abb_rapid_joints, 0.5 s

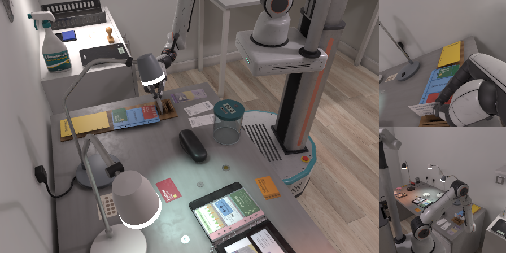R joints 7 47 120 96 70 -113, 593 189 62, -5 87 -49, 100 4 -4, 0, tips 21 56 176, 24 73 178, 9 62 91, -14 58 82, -31 58 74. Torso joints 506. Base. Camera 617 1255 809, -11 -74 -66, -99 16 -1
MoveAbsJ [7.0,46.9,120.1,95.5,69.9,-112.8], vmax, fine, tool0;
g_MoveTo 0.0;
Set_thumb [21.5,56.3,176.4];
Set_index [24.1,72.9,178.4];
Set_middle [9.1,62.3,91.3];
Set_ring [-14.2,57.8,81.9];
Set_little [-30.6,58.2,74.0];
Set_torso [506.3];
Set_base [0.0,0.0,0.0];

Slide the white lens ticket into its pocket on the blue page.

MoveAbsJ [18.2,49.1,114.3,82.0,72.7,-109.8], vmax, fine, tool0;
Set_thumb [22.2,65.8,173.3];
Set_index [25.5,63.2,174.5];
Set_middle [9.1,63.6,88.7];
Set_ring [-14.2,60.7,79.3];
Set_little [-30.7,59.4,72.6];
Set_base [-0.1,0.0,0.0];
